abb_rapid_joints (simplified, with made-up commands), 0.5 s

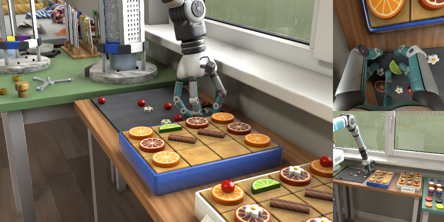R joints 2 75 69 -22 31 -101, 704 -72 29, 10 -20 -98, -46 86 -22, 54, tips 0 -35 146, 33 -11 147, 21 28 146, -21 28 146, -34 -11 147. Torso joints 802. Base. Camera 211 -940 400, 38 85 -35, 91 -41 -1
MoveAbsJ [2.1,75.2,69.3,-22.0,31.0,-101.5], v10, fine, tool0;
g_MoveTo 53.7;
Set_thumb [0.0,-34.9,146.5];
Set_index [33.3,-10.6,146.9];
Set_middle [21.1,27.8,146.5];
Set_ring [-20.9,27.8,146.3];
Set_little [-33.6,-10.6,146.8];
Set_torso [802.5];
Set_base [0.0,0.0,0.0];

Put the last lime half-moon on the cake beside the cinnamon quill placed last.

MoveAbsJ [1.9,75.1,69.9,-22.4,30.7,-100.8], v10, fine, tool0;
g_MoveTo 38.9;
Set_thumb [0.0,-28.6,144.8];
Set_index [24.7,-7.7,144.3];
Set_middle [16.6,22.2,144.4];
Set_ring [-16.6,22.2,144.4];
Set_little [-25.9,-8.4,144.8];
Set_base [0.0,0.2,0.0];
